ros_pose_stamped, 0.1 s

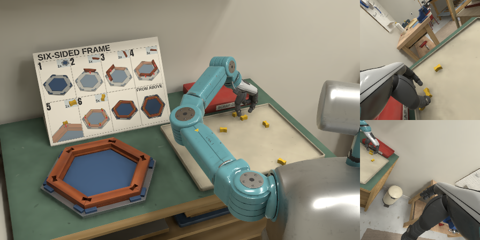R 371 -333 300, 0 0 -100, 100 0 0, 96, tips 15 -12 123, 21 106 124, 4 106 125. L 678 153 41, 0 0 -100, -50 87 0, 19, tips 15 -23 124, 16 -71 125, 6 -44 74. Base. Camera -648 448 891, 83 -4 -56, -3 -100 3
right_pose: {position: {x: 0.3708, y: -0.3329, z: 0.2999}, orientation: {x: 0.707, y: 0.707, z: 0.000, w: 0.000}}
right_gripper: {position: 0.0960}
right_thumb: {thumb_x: 0.0150, thumb_y: -0.0120, thumb_z: 0.1231}
right_index: {index_x: 0.0212, index_y: 0.1056, index_z: 0.1243}
right_middle: {middle_x: 0.0040, middle_y: 0.1063, middle_z: 0.1253}
left_pose: {position: {x: 0.6777, y: 0.1527, z: 0.0412}, orientation: {x: -0.259, y: 0.966, z: -0.001, w: 0.001}}
left_gripper: {position: 0.0193}
left_thumb: {thumb_x: 0.0153, thumb_y: -0.0228, thumb_z: 0.1242}
left_index: {index_x: 0.0157, index_y: -0.0705, index_z: 0.1251}
left_middle: {middle_x: 0.0059, middle_y: -0.0438, middle_z: 0.0743}
base: {forward: 0.0000, left: 0.0000, turn_left: 0.000}

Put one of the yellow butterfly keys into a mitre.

left_pose: {position: {x: 0.6776, y: 0.1532, z: 0.0362}, orientation: {x: -0.259, y: 0.966, z: -0.001, w: 0.002}}
left_thumb: {thumb_x: 0.0155, thumb_y: -0.0223, thumb_z: 0.1242}
left_index: {index_x: 0.0156, index_y: -0.0706, index_z: 0.1250}
left_middle: {middle_x: 0.0059, middle_y: -0.0438, middle_z: 0.0744}
base: {forward: -0.0002, left: 0.0001, turn_left: 0.000}
